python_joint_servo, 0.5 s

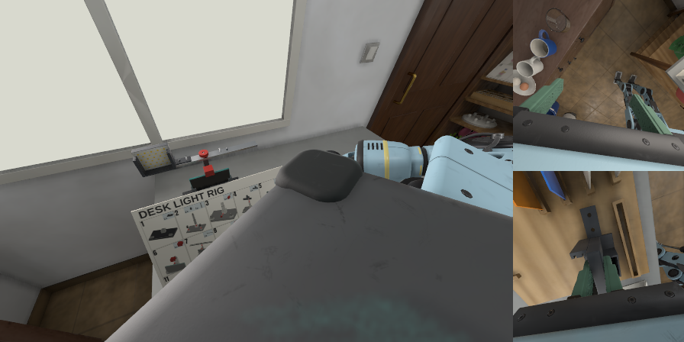R joints 111 113 -132 124 -113 68 142, 181 -513 873, -1 -1 -100, -82 57 0, 18. L joints 6 116 12 105 117 -91 18, 347 479 1215, 0 0 -100, 0 -100 0, 110. Torso joints 511. Base. Head -49 43. Camera 76 -62 1442, 48 -55 -68, -75 -66 0
right.servo_j([1.934, 1.966, -2.308, 2.158, -1.970, 1.184, 2.479])
right.gripper.move(0.018)
left.servo_j([0.108, 2.024, 0.206, 1.824, 2.043, -1.591, 0.319])
left.gripper.move(0.110)
torso.move(0.511)
base.move(0.000, 0.000, 0.000)
head.move(-0.850, 0.751)

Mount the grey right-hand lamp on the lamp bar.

right.servo_j([1.912, 2.017, -2.158, 2.222, -1.905, 1.303, 2.451])
right.gripper.move(0.000)
left.servo_j([0.109, 2.023, 0.205, 1.824, 2.042, -1.592, 0.318])
head.move(-0.849, 0.751)
